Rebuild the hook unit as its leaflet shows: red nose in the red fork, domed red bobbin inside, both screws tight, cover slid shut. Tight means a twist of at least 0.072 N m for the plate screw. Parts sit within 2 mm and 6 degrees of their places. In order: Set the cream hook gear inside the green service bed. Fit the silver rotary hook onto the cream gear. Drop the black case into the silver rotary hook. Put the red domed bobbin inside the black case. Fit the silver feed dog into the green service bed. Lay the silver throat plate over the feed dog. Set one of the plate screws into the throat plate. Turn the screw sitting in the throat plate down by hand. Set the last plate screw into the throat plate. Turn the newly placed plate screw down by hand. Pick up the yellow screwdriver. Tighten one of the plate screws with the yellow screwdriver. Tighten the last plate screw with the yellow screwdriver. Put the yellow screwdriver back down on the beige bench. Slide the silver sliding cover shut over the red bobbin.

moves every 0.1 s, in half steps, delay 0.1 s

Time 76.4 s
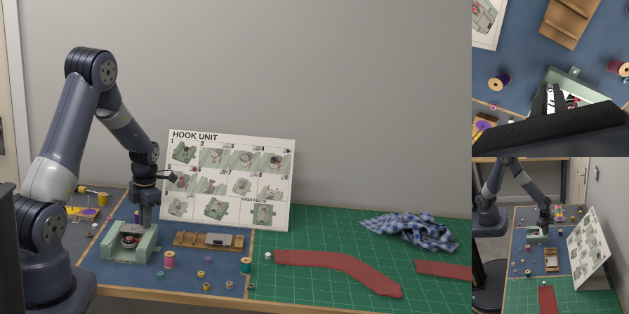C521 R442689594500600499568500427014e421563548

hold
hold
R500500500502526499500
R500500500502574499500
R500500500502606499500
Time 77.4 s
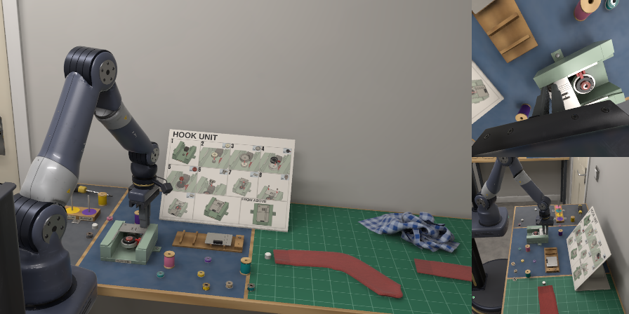C521 R442689594500600500452500412008e420563547

R500500500500616500500
R500500500503618501500
R502500499503618501500
R502500499501618502500
R500500500501616502500
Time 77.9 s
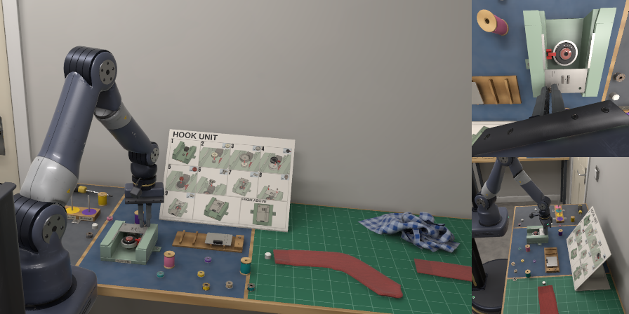C521 R442689594500600500400500502008e420563548

R500500500500620500500
R500500500502620499500
R500500500503618501500
R500500500503616501500
R500500500501618502500
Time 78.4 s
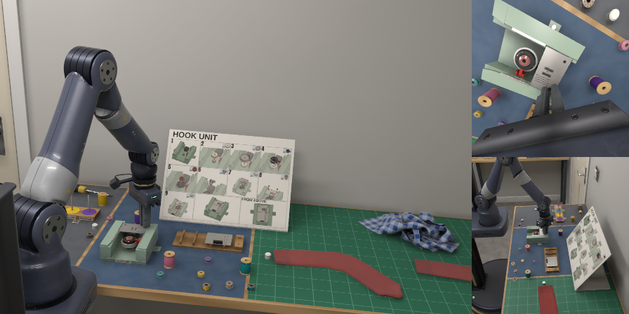C521 R442689594500600500458500591007e420563547

R500500500501618502500
R500500500500618500500
R500500500502618499500
R500500500502618499500
R500500500503616501500
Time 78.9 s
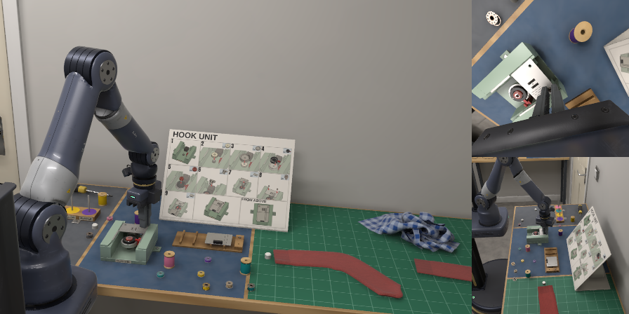C521 R442689594500600500562500578007e420563548

R500500500503618501500
R500500500503618501500
R500500500500618500500
R500500500500592500500
R500500500500546500500
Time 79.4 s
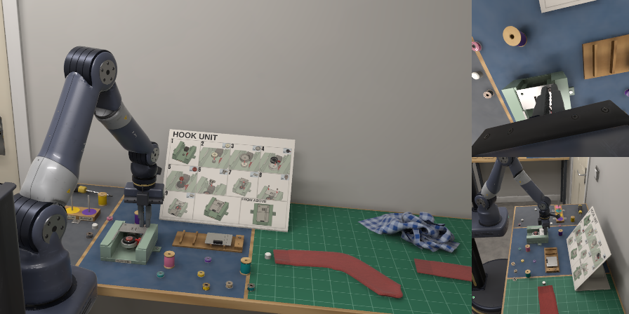C521 R442689594500600500599500486007e420563548

hold
hold
R500500500502500499510
R500500500502500499507
hold
